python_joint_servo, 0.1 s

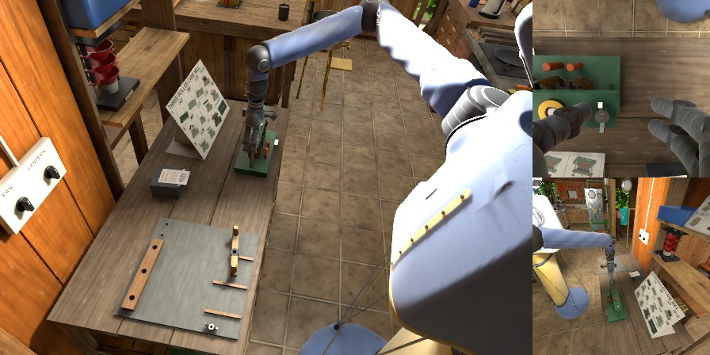R joints 98 60 -113 105 -74 0 39, 708 -449 202, 0 1 -100, -9 100 1, 70, tips 0 -47 175, 15 45 176, -15 45 177. Torso joints 897. Base. Camera 396 560 1116, 16 -67 -73, -95 -31 7
arm.servo_j([1.714, 1.045, -1.964, 1.827, -1.283, -0.001, 0.677])
arm.gripper.move(0.070)
arm.move_thumb(0.000, -0.047, 0.175)
arm.move_index(0.015, 0.045, 0.176)
arm.move_middle(-0.015, 0.045, 0.177)
torso.move(0.897)
base.move(0.000, 0.000, 0.000)

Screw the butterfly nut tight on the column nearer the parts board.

arm.servo_j([1.711, 1.058, -1.957, 1.877, -1.289, -0.016, 0.711])
arm.move_middle(-0.015, 0.046, 0.177)
